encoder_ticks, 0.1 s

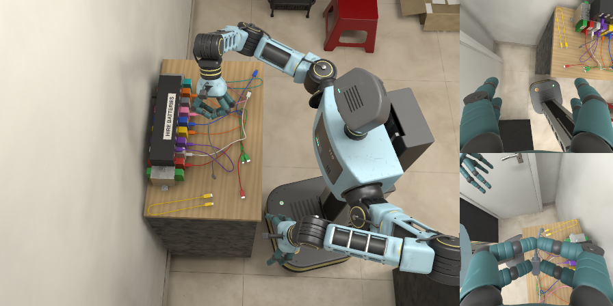R joints 91 47 -46 98 113 -101 87, 444 -139 1272, 11 56 -82, 91 -38 -14, 0, tips 19 -5 108, 19 7 108, -19 11 108, -19 -13 107. L joints 24 140 0 139 -35 53 -71, 344 228 1154, 29 -21 -93, -21 -97 15, 112, tips 19 66 131, 19 -66 131, -19 -66 131, -19 66 131. Torso joints 727. Base. Camera 522 477 2435, -8 -39 -92, -97 22 -1
3083,2585,1525,3164,3331,898,3035,0,19,-5,108,19,7,108,-19,11,108,-19,-13,107,2318,3641,2053,3634,1649,2655,1238,112,19,66,131,19,-66,131,-19,-66,131,-19,66,131,727,0,0,2048

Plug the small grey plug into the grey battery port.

3085,2582,1523,3166,3332,899,3048,0,19,0,105,19,0,103,-19,5,103,-19,-6,103,2318,3641,2053,3634,1649,2655,1238,112,19,66,131,19,-66,131,-19,-66,131,-19,66,131,727,0,0,2048
